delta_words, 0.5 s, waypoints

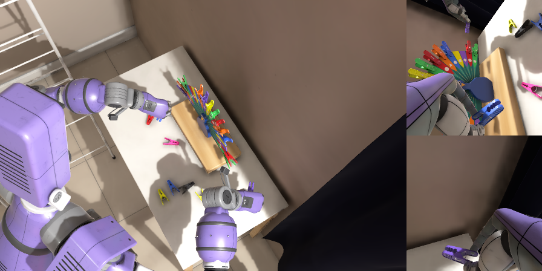R 190 1322 325, 8 94 32, 97 0 -24, 8, tips 15 30 124, 16 60 126, 6 45 63, -10 42 56. L -105 1296 633, 26 82 51, -89 0 46, 6, tips 15 -32 124, 15 -62 125, 6 -44 64, -10 -41 56. Base. Camera 1462, 2 93 38, 100 -3 0

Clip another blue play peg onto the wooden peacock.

R left 22 up 31 away 53 tipnear 5 ccw 27 close 8t503515495i503484494m500499501r500500500 L right 17 up 41 away 91 tipaway 8 ccw 36 tipright 1 close 6t503470487i505528486m500499499r499499499 B500500500
